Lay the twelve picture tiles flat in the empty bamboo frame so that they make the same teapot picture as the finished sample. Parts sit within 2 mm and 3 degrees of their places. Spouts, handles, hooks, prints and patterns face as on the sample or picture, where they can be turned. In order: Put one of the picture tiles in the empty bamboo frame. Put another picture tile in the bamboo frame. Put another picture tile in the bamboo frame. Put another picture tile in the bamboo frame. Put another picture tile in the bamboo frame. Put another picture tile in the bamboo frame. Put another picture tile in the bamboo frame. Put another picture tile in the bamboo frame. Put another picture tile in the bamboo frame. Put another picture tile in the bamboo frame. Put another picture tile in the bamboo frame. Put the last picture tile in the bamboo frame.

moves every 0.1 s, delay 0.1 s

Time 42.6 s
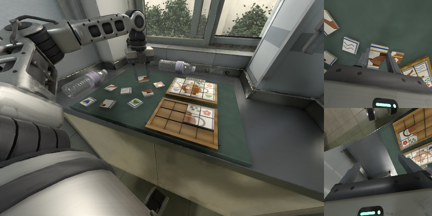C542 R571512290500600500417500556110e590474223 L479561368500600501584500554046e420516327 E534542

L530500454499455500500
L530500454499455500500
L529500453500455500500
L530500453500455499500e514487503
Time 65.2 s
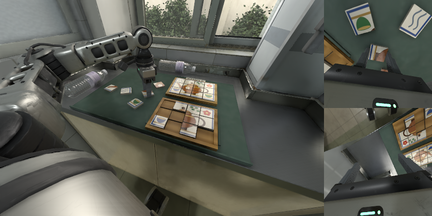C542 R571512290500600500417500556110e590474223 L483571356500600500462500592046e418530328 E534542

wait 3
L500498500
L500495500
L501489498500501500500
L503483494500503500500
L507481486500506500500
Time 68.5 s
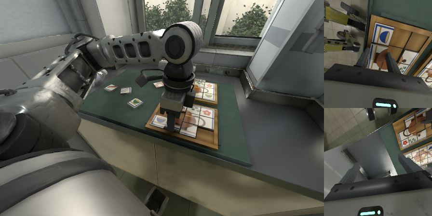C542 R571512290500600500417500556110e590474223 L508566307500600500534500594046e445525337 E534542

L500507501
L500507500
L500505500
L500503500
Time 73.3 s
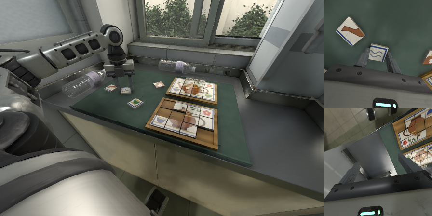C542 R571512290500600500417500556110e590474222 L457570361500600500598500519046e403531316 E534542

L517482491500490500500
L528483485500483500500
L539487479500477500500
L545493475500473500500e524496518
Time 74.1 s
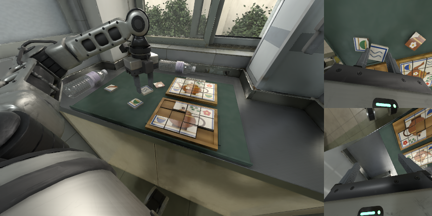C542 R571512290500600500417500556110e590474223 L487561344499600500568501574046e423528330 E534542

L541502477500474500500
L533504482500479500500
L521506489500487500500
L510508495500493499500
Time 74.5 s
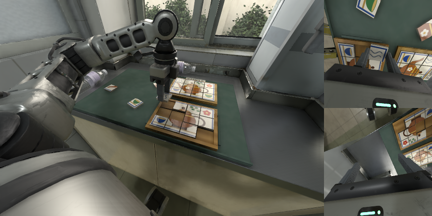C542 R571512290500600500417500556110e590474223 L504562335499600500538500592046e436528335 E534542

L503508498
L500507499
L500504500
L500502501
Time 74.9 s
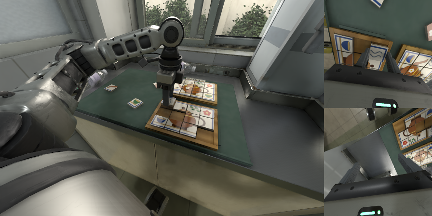C542 R571512290500600500417500556110e590474223 L506566334500600500535500594046e436529335 E534542

hold
hold
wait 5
L499503500
L499506500
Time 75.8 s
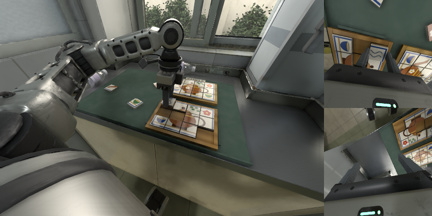C542 R571512290500600500417500556110e590474223 L506566334500600500535500594046e435530335 E534542

L499506500
L500505499
L500503499
L500502500500500500510
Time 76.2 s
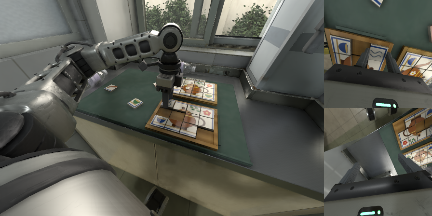C542 R571512290500600500417500556110e590474223 L505569334500600500535500594046e435531335 E534542

hold
hold
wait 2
L500499500
L500496500e501496500
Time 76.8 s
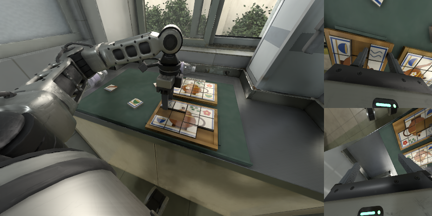C542 R571512290500600500417500556110e590474223 L505569334500600500535500594056e435531335 E534542

L498491501e498492499
L493488503
L483486508500501500500
L473486513500502500500
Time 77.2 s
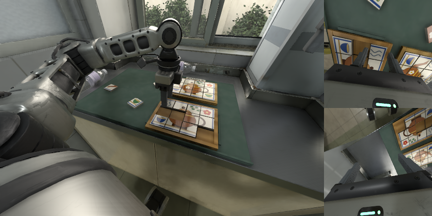C542 R571512290500600500417500556110e589474223 L503564335500600500535500594056e432527334 E534542

L463491518500503500500
L456495521500503501500
L453498522500503501500
L452500523500503500500
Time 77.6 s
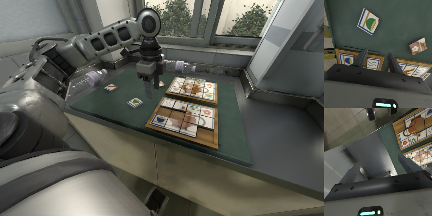C542 R571512290500600500417500556110e589474223 L486560343500600500539500592056e417528327 E534542

L452500523500503500500
L452500523500504500500
L453500523500504501500
L453501522500503501500
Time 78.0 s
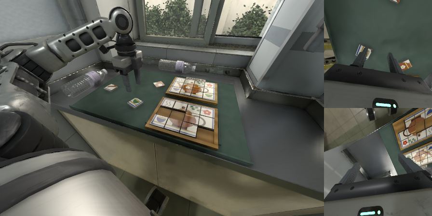C542 R571512290500600500417500556110e589474223 L464561354500600500544500590056e405529318 E534542

L453503522500503500500
L454505522500503500500
L460509519501503501500
L468511515501503501500
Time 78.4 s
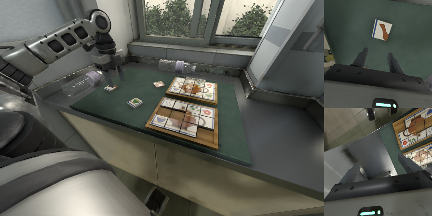C542 R571512290500600500417500556110e589474223 L444562363500600500548500588056e398530311 E534542

L480511510
L491510505
L497507502500500500500
L499504500
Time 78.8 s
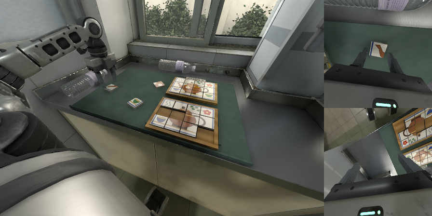C542 R571512290500600500417500556110e589474223 L436567367500600500550500587056e397530310 E534542

hold
hold
hold
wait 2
L500505500
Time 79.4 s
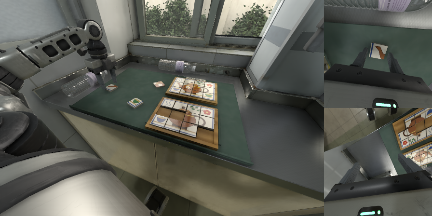C542 R571512290500600500417500556110e589474223 L436568367500600500550500587056e396530309 E534542

L500509500
L500508500
L500504500500500500486
L500501500
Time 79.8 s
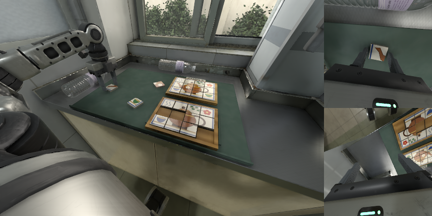C542 R571512290500600500417500556110e589474223 L436570367500600500550500587055e396530309 E534542

hold
L500500500500500500493
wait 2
L500500500500500500504
L500498500
L500495500
L503489499500502500500
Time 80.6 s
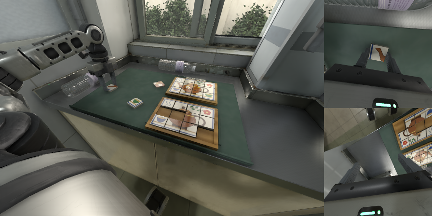C542 R571512290500600500417500556110e589474223 L436570367500600500550500587046e396530309 E534542

L508484495500505500500
L519482487500511500500
L530483479500518500500
L542488472500526500500e508497508
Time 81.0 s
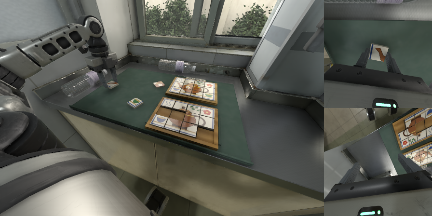C542 R571512290500600500417500556110e589474223 L442563363500600500560500580046e398530311 E534542

L549493467500531500500e512496512
L552497464499533500500e516497516
L553500463499533500500e520498519
L554500463499533500500
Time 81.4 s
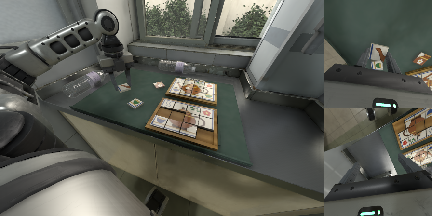C542 R571513290500600500417500556110e590474223 L464561348499600500590501544046e405529318 E534542

L554500463499533499500
L553501464500533499500
L552501465500532500500
L545502469499528500500e543495521
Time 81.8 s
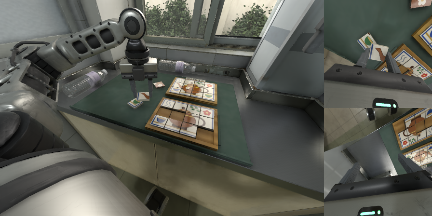C542 R571512290500600500417500556110e590474223 L487561332499600501600501494046e422528330 E534542

L536504475499522499500
L522506485500514499500
L511508493500507500500
L504508498
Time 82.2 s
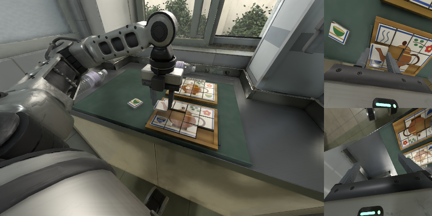C542 R571512290500600500417500556110e590474223 L501563323499600501594501466046e433528334 E534542

L501507499
L500505500
hold
hold
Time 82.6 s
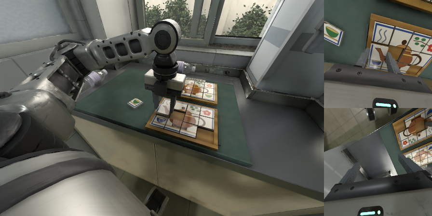C542 R571512290500600500417500556110e590474223 L501566322499600500594501465046e433529334 E534542

hold
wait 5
L500503501
L501506501
L501507500
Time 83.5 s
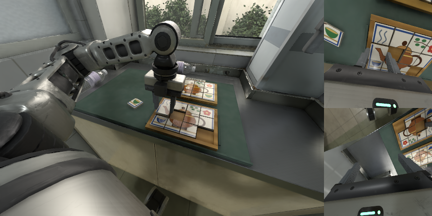C542 R571512290500600500417500556110e590474223 L501567323499600501594501465046e433529334 E534542

L500505500
L500503500
L500502500500500500510
hold
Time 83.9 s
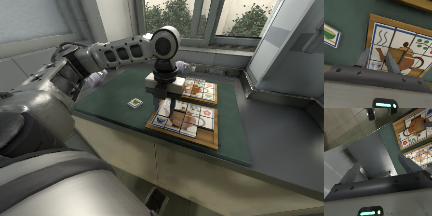C542 R571512290500600500417500556110e590474223 L502569323499600500594501465056e433530334 E534542

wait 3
L500499500
L500496501
L500491503500499500500
L499488507500497500500
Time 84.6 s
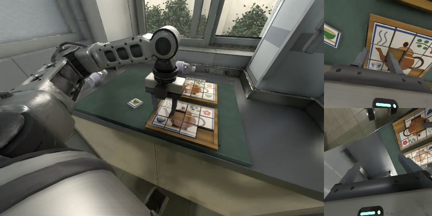C542 R571512290500600500417500556110e590474223 L502568323499600500594501465056e433529334 E534542

L498486518500492500500
L497486530500487500500
L495491540500483500500
L494495548500480500500
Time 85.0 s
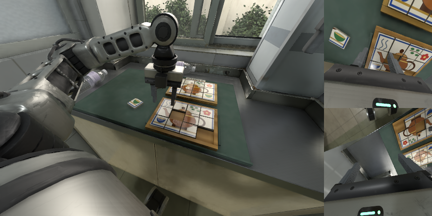C542 R571512290500600500417500556110e590474223 L501562333499600500598501480056e432528334 E534542

L494498551500478500500
L494501552501478500500
L495504552501478500500
L495506550501479500500e510498503
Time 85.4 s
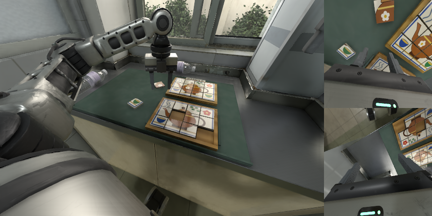C542 R571512290500600500417500556110e590474223 L498561356500600500599501513056e433528335 E534542

L495509543501481500500e508498502
L496511535501485500500
L499512523501491500500
L500511511501495500500
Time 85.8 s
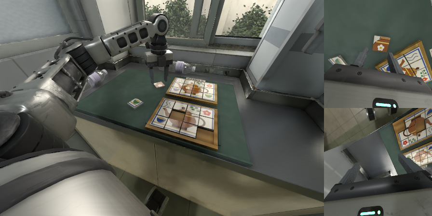C542 R571512290500600500417500556110e590474222 L496565373500600500592501538056e437528336 E534542

L500507503
L500504501
hold
hold
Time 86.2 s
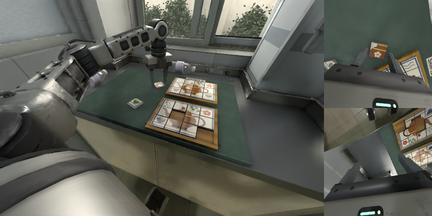C542 R571512290500600500417500556110e590474223 L496568375500600500591500541056e437529336 E534542

hold
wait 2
L499505500
L499509500
L499507500
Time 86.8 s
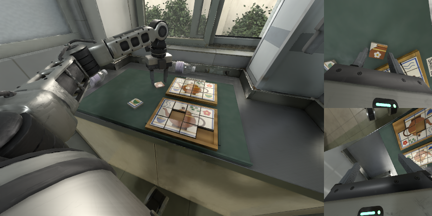C542 R571512290500600500417500556110e590474223 L495570375500600500591500540056e437530336 E534542

L500503500
hold
hold
L500500500500500500486
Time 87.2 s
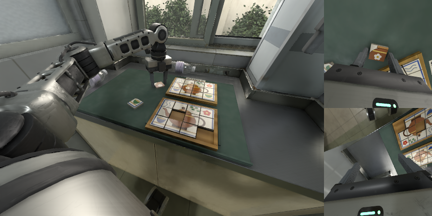C542 R571512290500600500417500556110e590474223 L495571375500600500591500540056e437530336 E534542

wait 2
L500500500500500500493
hold
L500498500
L500495499500500500504
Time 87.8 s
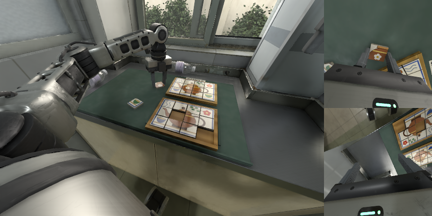C542 R571512290500600500417500556110e590474223 L495571375500600500591500540046e437530336 E534542

L501489497500501500500
L502484494500503500500
L505482484500506500500
L508483473499510500500
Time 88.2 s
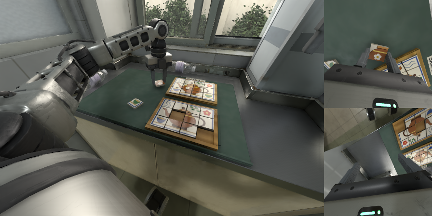C542 R571512290500600500417500556110e590474222 L496566372500600501593500538046e437528335 E534542

L511488464499514500500
L513494458500517500500
L514498455500518500500e500498500
L514499454499518500500e501496500
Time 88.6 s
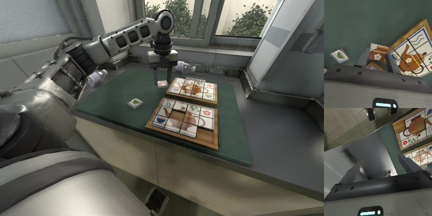C542 R571512290500600500417500556110e590474223 L501561356500600501599500516046e436528335 E534542

L514500454499518500500e502491500
L515500454499518500500e507490501
L515500454500518500500
L514501455500518500500
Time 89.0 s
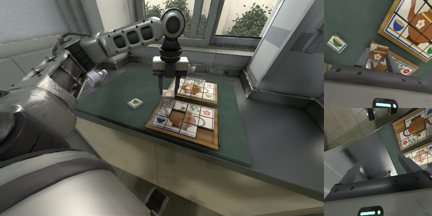C542 R571512290500600500417500556110e590474223 L508561336500600501599500488046e439524336 E534542

L512502461499515500500
L509503470499512500500
L506505481499508500500
L503507490500504500500
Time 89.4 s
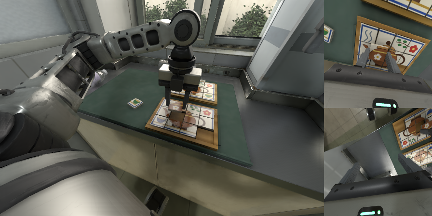C542 R571512290500600500417500556110e590474223 L512562320500600500594501467046e445524337 E534542

L501508497
L500507500
L500505500
hold
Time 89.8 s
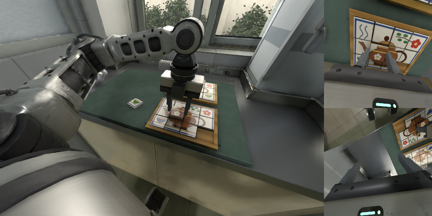C542 R571512290500600500417500556110e590474223 L513566318500600500594501465046e445526337 E534542

hold
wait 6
L501503500
L501506500
L500506500
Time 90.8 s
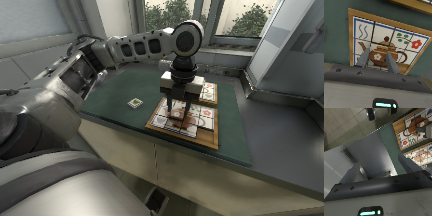C542 R571512290500600500417500556110e590474223 L513567318500600501594501465046e445527337 E534542

L500504500
hold
L500500500500500500510
L500500500
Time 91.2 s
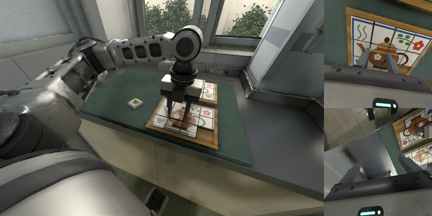C542 R571512290500600500417500556110e590474223 L513568318500600501594501465047e445527337 E534542

hold
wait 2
L500498500
L500496500
L498493501
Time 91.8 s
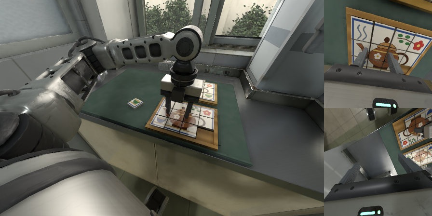C542 R571512290500600500417500556110e590474223 L513568318500600501594501465056e445527337 E534542

L494490502500501500500
L485488507500504500500
L476488511500506500500
L468491515499508500500
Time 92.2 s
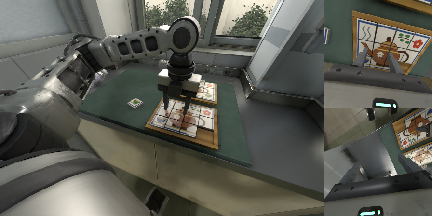C542 R571512290500600500417500556110e590474223 L508563321500600501592500462056e439526336 E534542

L462495518500509500500
L460499519500509500500e457501484
L459500519500510500500
L459503519500510500500
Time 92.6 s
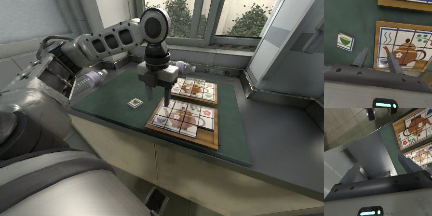C542 R571512290500600500417500556110e590474222 L492562329500600500586500449056e420527329 E534542

L460506518500509501500
L466509516500508501500
L473511513500507500500
L483511508500505500500
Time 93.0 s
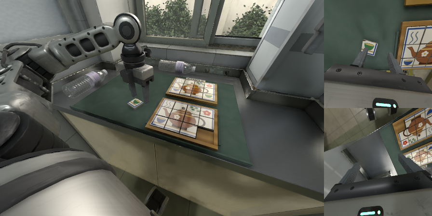C542 R571512290500600500417500556110e590474222 L476565336500600500579500438056e407529320 E534542

L491510504
L497507502
L499504500
hold
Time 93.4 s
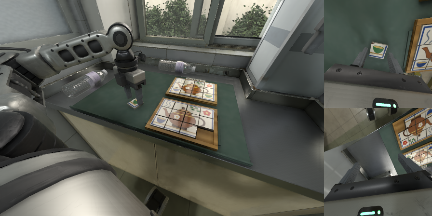C542 R571512290500600500417500556110e590474222 L472568338500600500577500436056e404530318 E534542

L501500500
hold
hold
hold
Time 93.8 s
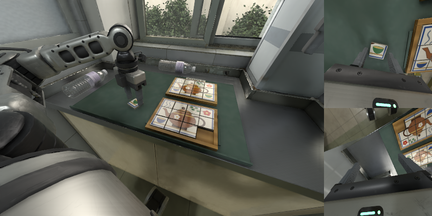C542 R571512290500600500417500556110e590474222 L472568338500600500577500436056e404530318 E534542

L500505501
L501509501
L500507500
L500503500
